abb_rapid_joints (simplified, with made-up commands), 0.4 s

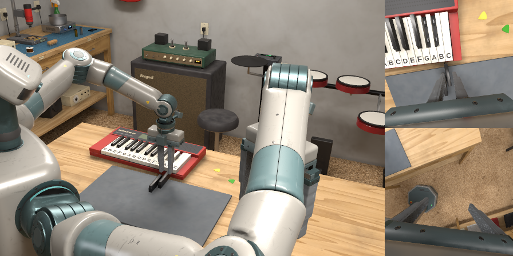R joints 165 72 -128 110 -58 115 -142, 388 -480 1272, 0 0 -100, 0 -100 0, 128. L joints 106 34 -123 93 -76 66 79, 650 229 924, 0 -1 -100, 46 -89 0, 24. Torso joints 710. Base. Camera -162 -900 1776, 57 69 -44, 78 -63 2
T_ROB_R: MoveAbsJ [164.8,71.8,-127.9,109.6,-58.4,115.4,-142.4], v10, fine, tool0;
T_ROB_R: g_MoveTo 128.0;
T_ROB_L: MoveAbsJ [106.4,34.3,-122.9,93.0,-76.3,66.1,79.4], v10, fine, tool0;
T_ROB_L: g_MoveTo 24.0;
Set_torso [709.6];
Set_base [0.0,0.0,0.0];

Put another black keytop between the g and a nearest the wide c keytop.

T_ROB_L: MoveAbsJ [105.8,34.1,-122.5,89.8,-75.9,66.7,76.6], v50, fine, tool0;
